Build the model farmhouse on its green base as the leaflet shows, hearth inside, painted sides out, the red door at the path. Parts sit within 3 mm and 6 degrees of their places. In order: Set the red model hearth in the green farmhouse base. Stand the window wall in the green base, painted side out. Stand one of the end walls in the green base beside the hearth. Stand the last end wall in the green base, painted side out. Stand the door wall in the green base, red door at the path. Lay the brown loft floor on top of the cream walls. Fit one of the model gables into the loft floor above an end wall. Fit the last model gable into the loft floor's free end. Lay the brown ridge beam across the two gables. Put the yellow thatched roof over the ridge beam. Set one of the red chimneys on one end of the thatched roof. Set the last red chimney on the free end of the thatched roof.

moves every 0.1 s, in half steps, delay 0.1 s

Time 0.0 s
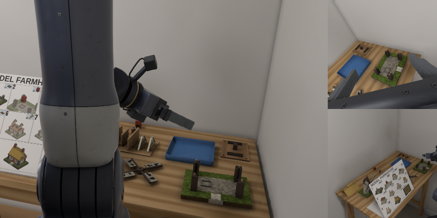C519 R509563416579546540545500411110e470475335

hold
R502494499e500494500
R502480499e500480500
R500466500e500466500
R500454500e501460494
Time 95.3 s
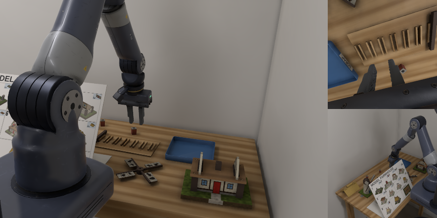C519 R475602498507597522403501526028e457475438

R407524532
R406524530504500500500
R413524529504500500500
R422524526504500500500
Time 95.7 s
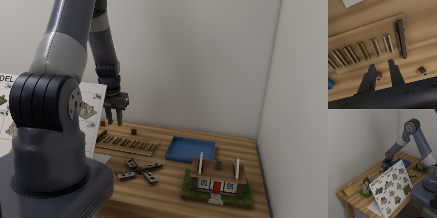C519 R455607505508596526403501526028e447478445

R440524520504500500500
R459524513
R481514507
hold
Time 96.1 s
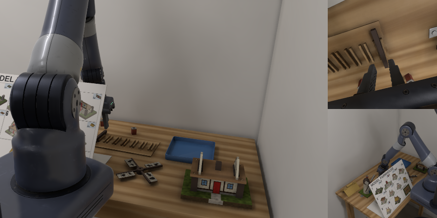C519 R443613510509596528403501526028e439483450

hold
hold
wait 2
R502500496
R504498495
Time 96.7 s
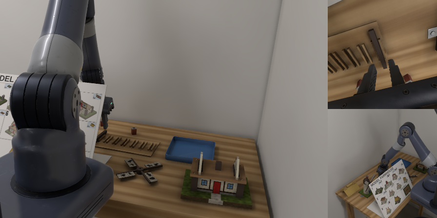C519 R443613510508596528403501526028e439483451

R502498496
hold
hold
R501512502
R501526506
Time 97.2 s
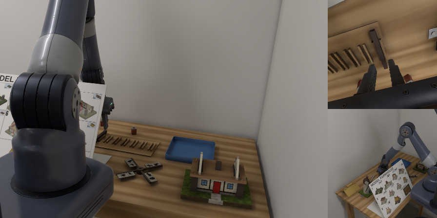C519 R443613510508596528403501526028e439484452

R501534506
R502530503
R503516501503500501500
R502504499
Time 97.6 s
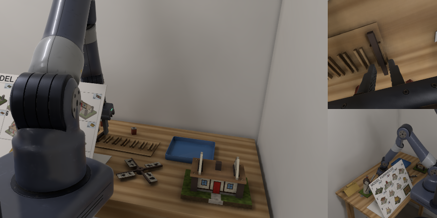C519 R444619511508596528403501526028e439488456

hold
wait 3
R500498500
hold
hold
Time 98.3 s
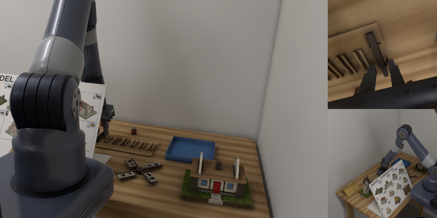C519 R444620511508595529403500526028e439489456

hold
R501498497500500500472
hold
hold
hold
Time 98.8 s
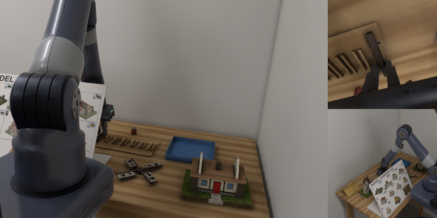C519 R444620511508595529403501526010e439488456

hold
hold
R502488499
R502470499
R513454495500506500500
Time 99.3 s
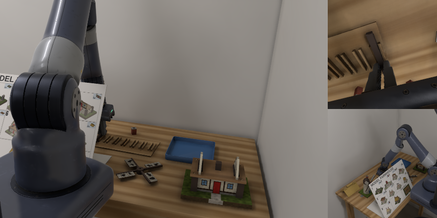C519 R444619511508595529403500526009e439488455

R533444485500512500500
R562448475500520500500
R589468465500530500500
R603488462500536500500
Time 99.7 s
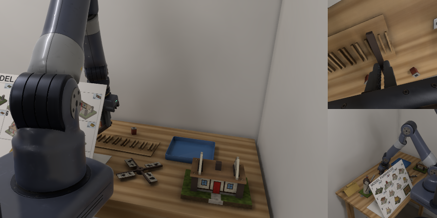C519 R451609509511595528406500534009e443480448

R608498459500536500500
R606498455500536500500
R601498451500536500500
R600494445499538498500
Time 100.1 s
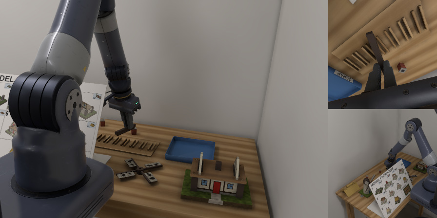C519 R473607500517595525419499558009e453478443

R597490437499538498500
R593486430500538500500
R588482429502536499500
R584480426501536497500
